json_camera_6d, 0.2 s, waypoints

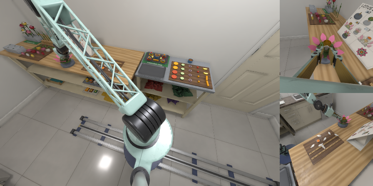R -849 -408 1044, -60 -6 80, 63 -65 43, 25. Base. Camera 745, 0 -58 -81
{"arm": {"position": [-0.849, -0.408, 1.044], "rotation": [-0.490, -0.762, -0.424, 0.632, -0.645, 0.430], "gripper": 0.025}, "base": [0.000, 0.000, 0.000]}

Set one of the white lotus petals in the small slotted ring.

{"arm": {"position": [-0.849, -0.405, 1.048], "rotation": [-0.496, -0.757, -0.427, 0.628, -0.651, 0.425], "gripper": 0.000}, "base": [0.000, 0.000, 0.000]}
